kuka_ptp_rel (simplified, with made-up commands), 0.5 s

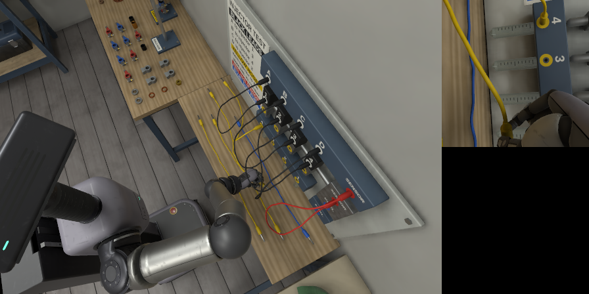R joints 115 14 32 120 23 73 -74, 508 -69 882, 45 -41 -79, 87 40 28, 3, tips 12 29 104, 13 52 105, 6 38 54, -8 36 47. Torso joints 777. Base. Camera 342 -254 1819, 10 38 -92, 89 -44 -8

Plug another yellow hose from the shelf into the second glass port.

PTP_REL {A1 -0.81, A2 7.59, A3 -4.32, A4 -0.71, A5 -29.61, A6 -8.98, A7 8.47}
GRIP(0.0)
